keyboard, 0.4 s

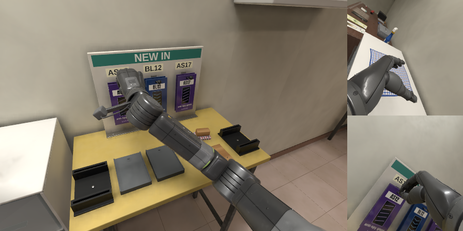R -167 250 551, -34 55 76, -23 -83 50, 0, tips 16 42 124, 24 51 126, 6 47 124, -10 41 61, -22 40 55. L -516 280 287, -39 17 90, 92 -1 40, 96, tips 15 12 123, 21 -105 124, 4 -106 126, -13 -107 122, -28 -105 102. Base. Head -24 29. Camera 502, 2 55 83, 100 -4 0

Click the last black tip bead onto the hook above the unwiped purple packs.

R> a1 f4 w4 ring 0 0 1 L> x1
